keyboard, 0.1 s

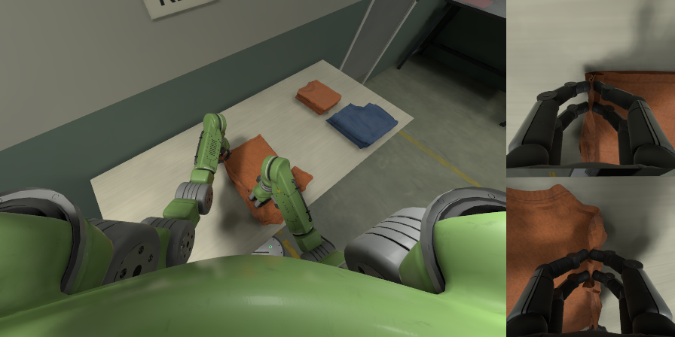R 29 710 205, -16 98 -11, -81 -20 -55, 0, tips 19 -9 144, 18 6 142, -18 8 143, -18 -7 143. L -166 769 454, -5 100 -3, 83 6 56, 0, tips 18 9 144, 18 -7 142, -18 -7 143, -18 8 143. Base. Head 0 63. Camera 810, 0 89 45, 100 0 0

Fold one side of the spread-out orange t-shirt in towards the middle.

R> d6 w4 k1 e1 L> d4 r1 w3
